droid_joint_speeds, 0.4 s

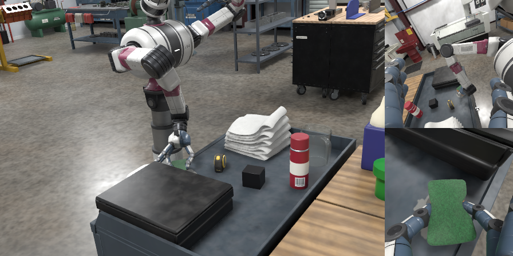R joints 102 21 23 127 49 81 84, 402 -331 41, 38 -60 -71, -82 -58 5, 39, tips 0 -30 146, 23 98 133, 0 27 148, -23 101 131. L joints 142 74 84 127 -16 -43 33, 306 103 628, 10 -97 -20, -91 0 -42, 126, tips 0 76 145, 23 -74 147, 0 -74 147, -23 -74 147. Torso joints 316. Camera 1382 -1406 813, -59 71 -39, 79 61 -8

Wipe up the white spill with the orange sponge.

[0.43, 0.63, 0.09, 0.20, 0.07, -0.44, 0.09, 0.81, 0.000, 0.000, 0.000, 0.000, 0.000, 0.000, 0.000, 0.000, 0.000, 0.000, 0.000, 0.000, 0.00, 0.00, 0.00, 0.00, 0.00, 0.00, 0.00, 0.00, 0.000, 0.000, 0.000, 0.000, 0.000, 0.000, 0.000, 0.000, 0.000, 0.000, 0.000, 0.000, 0.000]
